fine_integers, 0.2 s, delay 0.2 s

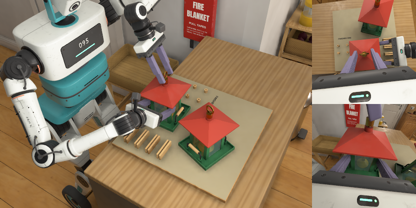R 444 78 957, -7 90 -44, 100 8 0, 89. L 443 110 1088, 42 5 -91, 13 -99 1, 50. Base. Camera 1001 -635 1878, -45 54 -71, 80 60 -5
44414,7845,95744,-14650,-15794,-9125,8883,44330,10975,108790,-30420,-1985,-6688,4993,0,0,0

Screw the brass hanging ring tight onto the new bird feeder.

44438,7850,95772,-14667,-15785,-9135,7867,44190,10860,108784,-31237,-2034,-2603,4993,-25,1,1
